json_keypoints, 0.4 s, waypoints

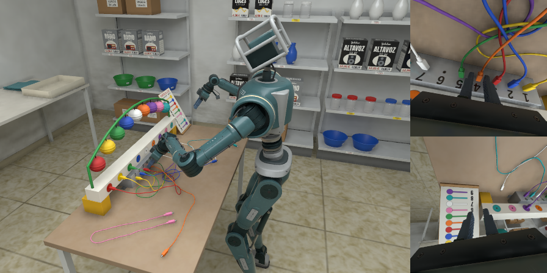R 500 -343 203, 52 21 -82, -38 93 0, 22. L 579 160 52, 58 0 -82, -1 100 -1, 22. Base. Camera -105 1307 890, 28 -84 -46, -95 -31 -1
{"right": {"points": [437.6, -368.5, 302.5, 508.3, -362.3, 203.5, 492.5, -323.5, 203.5]}, "left": {"points": [510.2, 160.4, 149.7, 579.0, 181.3, 51.4, 579.4, 139.3, 51.7]}, "base": [0.0, 0.0, 0.000]}

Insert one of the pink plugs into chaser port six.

{"right": {"points": [437.6, -368.5, 302.4, 508.3, -362.4, 203.4, 492.4, -323.5, 203.4]}, "left": {"points": [482.5, 165.2, 185.2, 552.1, 183.9, 87.0, 550.9, 141.9, 87.1]}, "base": [0.2, 0.0, 0.000]}
